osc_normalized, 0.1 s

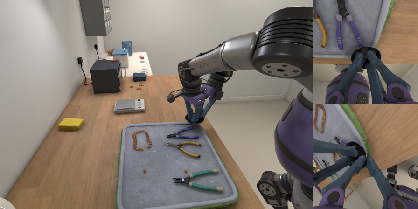R 444 277 62, 12 45 -88, -23 -85 -47, 3. L 457 320 67, -5 -17 -99, 91 -42 3, 8. Camera 184 890 465, 55 -68 -48, -78 -63 -1

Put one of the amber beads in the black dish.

[0.000, 0.000, 0.000, 0.000, 0.000, 0.000, 1.00, 0.000, 0.000, 0.000, 0.000, 0.000, 0.000, 0.89]
